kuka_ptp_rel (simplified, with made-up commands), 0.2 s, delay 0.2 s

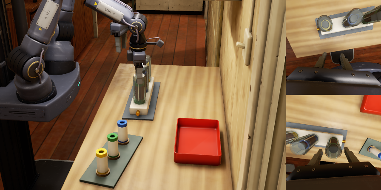R joints -55 48 -54 91 20 61 167, 480 -82 161, 0 0 -100, 23 -97 0, 72. L joints -28 16 -4 111 -19 63 19, 374 116 210, 0 0 -100, -26 -97 0, 46. Torso joints 482. Base. Camera 700 -1549 839, -12 88 -46, 99 13 -1

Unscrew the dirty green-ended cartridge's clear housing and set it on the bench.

R: PTP_REL {A1 0.20, A2 0.87, A3 -0.14, A4 0.38, A5 1.05, A6 -0.77, A7 -0.82}
L: PTP_REL {A1 0.03, A2 0.07, A3 -0.02, A4 0.10, A5 -0.03, A6 -0.17, A7 0.02}
SET_torso({t1 0.9})
